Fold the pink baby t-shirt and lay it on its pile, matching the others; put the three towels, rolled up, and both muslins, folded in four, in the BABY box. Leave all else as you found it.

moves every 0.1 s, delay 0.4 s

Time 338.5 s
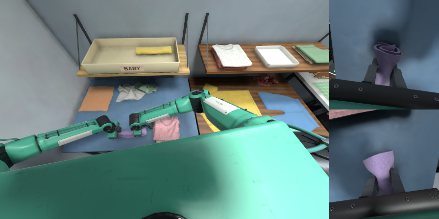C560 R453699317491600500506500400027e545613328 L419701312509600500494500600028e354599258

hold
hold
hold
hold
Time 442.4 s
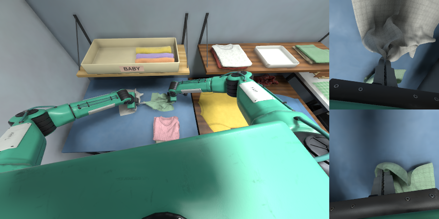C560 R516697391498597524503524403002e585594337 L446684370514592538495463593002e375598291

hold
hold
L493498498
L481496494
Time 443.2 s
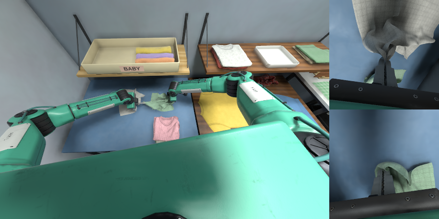C560 R516697391498597524503524403002e585594337 L446684370514592538495463593002e375598290

L490498498
hold
hold
hold
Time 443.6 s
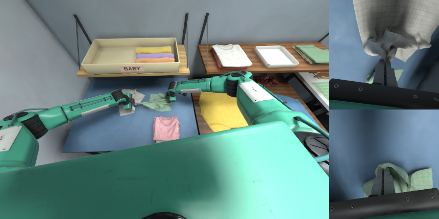C560 R514696390496597524503524403002e585594338 L441683368516591538495462592002e371597287

hold
hold
hold
hold
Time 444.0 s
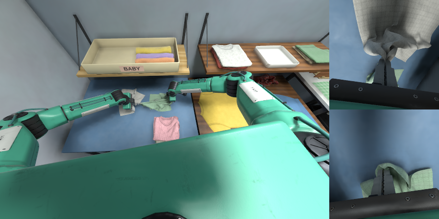C560 R514696390495597524503524403002e585594337 L440683368515591538495462593002e370596287

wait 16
L503504500499500498500
L517510503498501493500
L525513504497502491500
L529513504497502489500e517509510
L532512504497502488500
L531511504498503489500
L520506502499502493500
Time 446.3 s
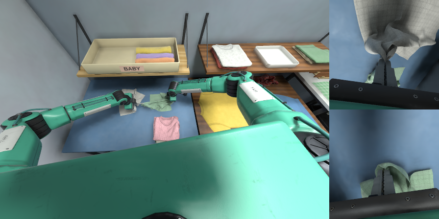C560 R515697391497597524503524403002e585594337 L445685369521591536493464593002e373599288

L508501500
hold
hold
hold
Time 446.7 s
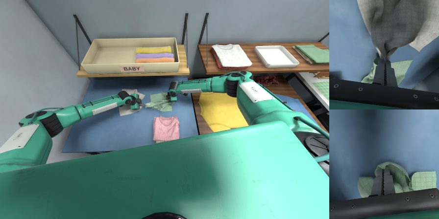C560 R517697391499597524503524403002e585594337 L458691371537588531492470595002e380603291

hold
L501500498
hold
hold
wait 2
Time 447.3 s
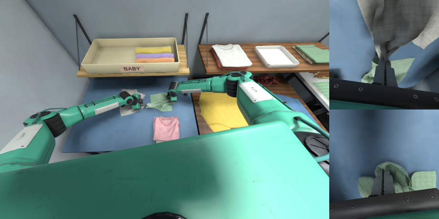C560 R517697391499597524503524403002e585594337 L460692371539587531491470595002e381604292

R500498499500500500528
hold
R501497499
R500495499
R497486498500500502500e503492503 L501499499
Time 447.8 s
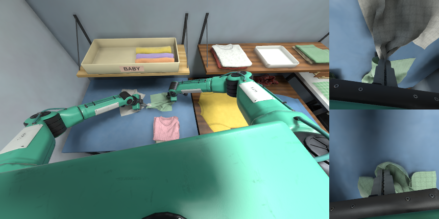C560 R517697391499597524503524403005e585594337 L460692371539587531491470595002e381604292

R493479495500500504500
R490476493500499507500
R487478491499499508500
R482486490499499509500
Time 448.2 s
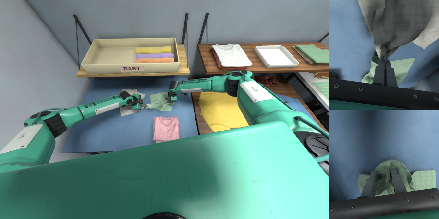C560 R517696391499597524503524403030e585593337 L460692371539587531491470595002e381604292

R478495490500499509500
R474500488500499509500
R469501486500499509500e491508499
R464501485500499510500e487510500
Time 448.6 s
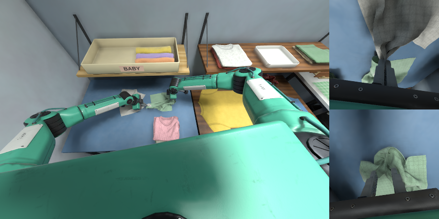C560 R512686389489596524501524403030e590589338 L460692371539587531491470595002e381604292

R460502483500499511500e485514498
R455503481500498512500e482517497
R456503482500498511500
R472503487500499507500
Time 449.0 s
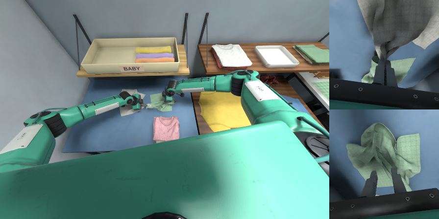C560 R499686384475594523499524403030e590592337 L460692371539587531491470595002e381604292

hold
hold
hold
R500499499
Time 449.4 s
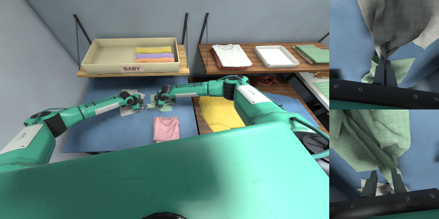C560 R481688376460589522498523403030e583598336 L460692371539587531491470595002e381604292

R500499499
R498499498499500500536
R496498495497500500500
R493498493496499500500
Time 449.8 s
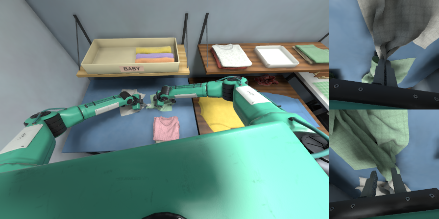C560 R480688376459588522498524403030e582600335 L460692371539587531491470595002e381604292

R493499492497499500500
R493499493498499500500
R493499494498499500500
R493500495
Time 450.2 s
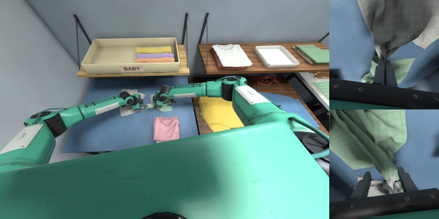C560 R479688375459589520498521402066e581600336 L460692371539587531491470595002e381604292

R494503496
R494507496
R494510497
R494514497
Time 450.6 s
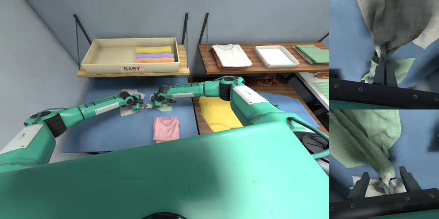C560 R476688373459590516499517401066e579600336 L460692371539587531491470595002e381604292

R495517498
R496514498
R499506499
hold
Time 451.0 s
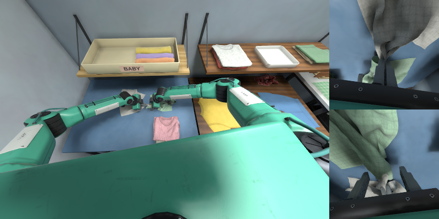C560 R473692372459590516499517401066e575602336 L460692371539587531491470595002e381604292

hold
R500499499500500500460
R499498499500500500460
R498498499500500500460
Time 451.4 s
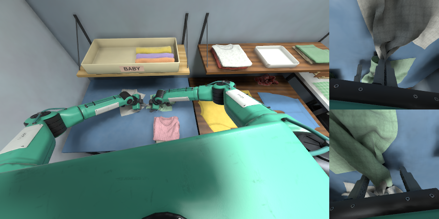C560 R471697371459590516499517401066e572605334 L460692371539587531491470595002e382604292

R498498499
hold
R499498499
R499498499500500500460
R499499499500500500463
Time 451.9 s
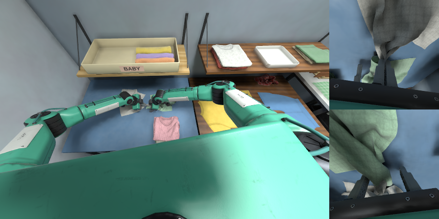C560 R471697371459590516499517401066e572605334 L460692371539587531491470595002e382604292

R499499499
hold
hold
hold
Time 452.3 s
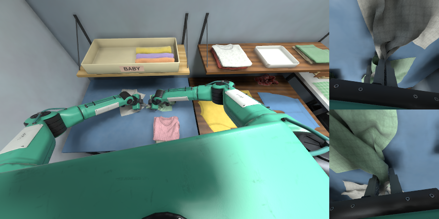C560 R470697371459590516499517401010e571605334 L460692371539587531491470595002e382604292

hold
hold
R502499499500501500507e499497502
R504499499
R503499499500500500507
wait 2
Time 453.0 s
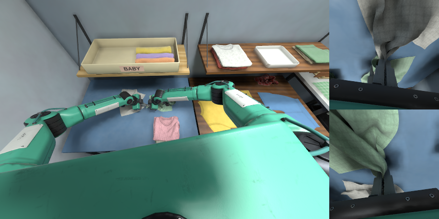C560 R470697371459590516499517401003e571605334 L460692371539587531491470595002e382604292

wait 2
L497497499
L493496498
L491495498
L491495499
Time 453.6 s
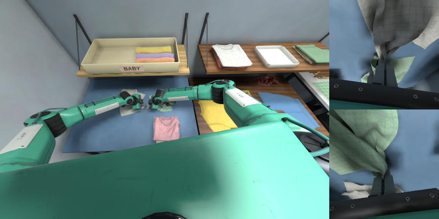C560 R471696371459590516499517401003e571604335 L460692371539587531491470595002e381604292

R502499499 L490495499
L488496499
L487495500
L487495500
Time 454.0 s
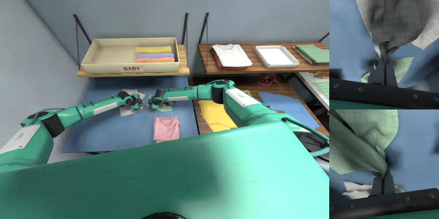C560 R470696371459590516499517401003e571604335 L458691371540587531491470595002e380603291

L489496500
hold
hold
hold
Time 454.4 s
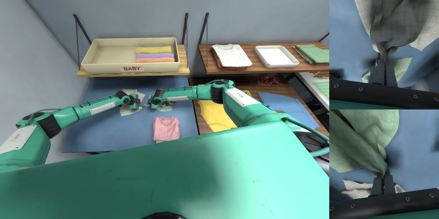C560 R469696371459590516499517401003e570604335 L455690370540586530492471595002e378602290

hold
R505500499500500500490 L503498500
R505499499500500501500 L511497499
R504497499500500502500 L513497499
R501494499500500503500 L512497499
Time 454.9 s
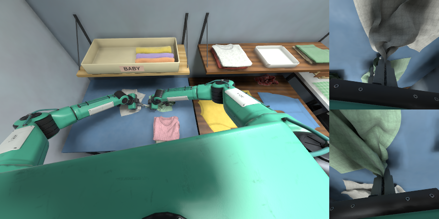C560 R469696371459590516499517401003e571604335 L454689370540587530492470595002e377602289

R499492499500499506500 L510497498
R498489499500499510500 L508496498
R498487498500499514500 L506495499
R497485498500499517500 L505494499
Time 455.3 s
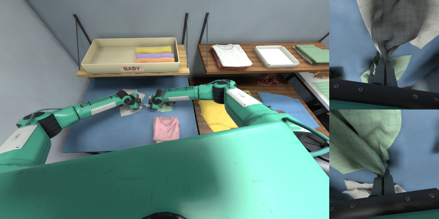C560 R470695371457589516499517401002e572604335 L458689370539587531491470595002e378603290

R496484498500498519500 L504495499
R497484499500498518500 L503495499
R497488499500499514500 L502496499
R498491499500500509500 L501497499
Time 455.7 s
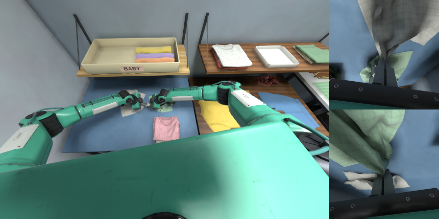C560 R469691371443580515497516401002e578605333 L461687370539587531491470595002e379603291

R499495498500500505500e502505496 L499499499
L498501499
L495503499
L493504499e500498501
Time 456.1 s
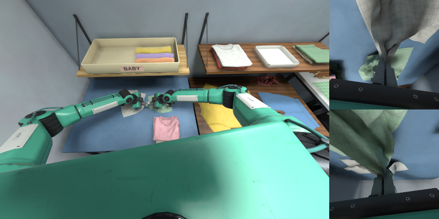C560 R468685371425565513496515401002e585608330 L462686370539587531491470595002e379602291

L491506499
L489507499
L487509498
L486510498
